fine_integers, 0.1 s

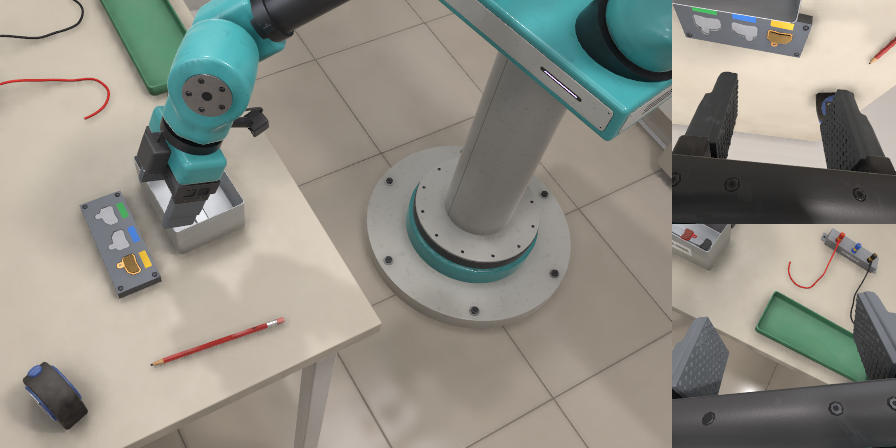R 507 -230 259, 89 6 -45, 29 -85 45, 94. L 810 19 143, 37 -8 -93, 17 98 -1, 62. Camera 1008 496 873, -39 -38 -84, -78 62 8
50743,-23020,25908,23815,7328,14897,9400,80956,1922,14300,2394,27487,-616,6238

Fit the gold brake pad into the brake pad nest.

50745,-23024,25899,23813,7319,14888,9400,80712,1951,14338,2413,27463,-620,6238
